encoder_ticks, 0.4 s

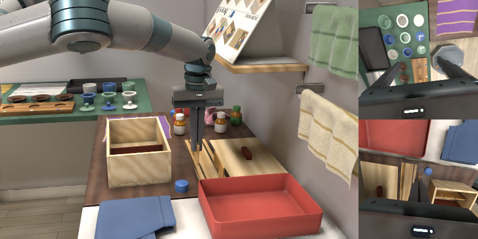R joints 110 32 -123 83 -69 71 -46, 694 -250 118, 0 0 -100, -100 3 0, 3. L joints 6 101 16 125 112 -102 38, 371 482 272, 0 0 -100, 0 -100 0, 128. Torso joints 624. Base. Camera 476 -1122 532, 18 92 -35, 98 -19 0
3304,2415,649,2991,1257,2860,1527,3,2121,3196,2232,3468,3325,891,2482,128,624,0,0,2048

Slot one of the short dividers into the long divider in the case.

3382,2448,643,3141,1265,2863,1610,0,2121,3196,2231,3468,3324,891,2482,128,624,0,0,2048
